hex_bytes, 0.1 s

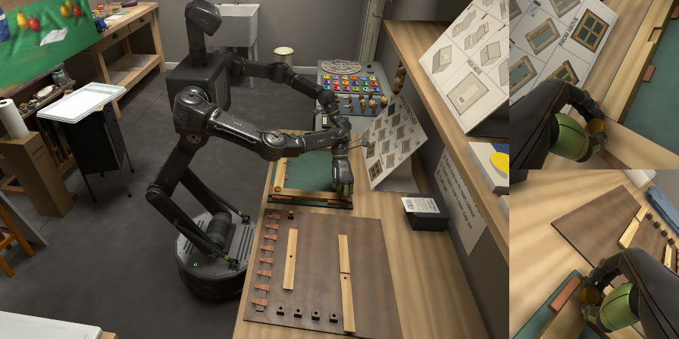R 326 874 965, 0 100 -1, 7 -1 -100, 19, tips 14 31 124, 24 65 125, 5 64 125, -10 42 56, -22 42 51. L 377 872 1319, 0 100 0, -71 0 70, 18, tips 15 -32 124, 24 -63 126, 6 -67 125, -10 -42 56, -22 -42 51. Base. Camera 926, -2 61 79, 100 3 0

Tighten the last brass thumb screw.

800800800800800800F60800800800800800800800800800800800800800800800800800800800800800F7680080080080C7F3801800800800800800800800800800800800800
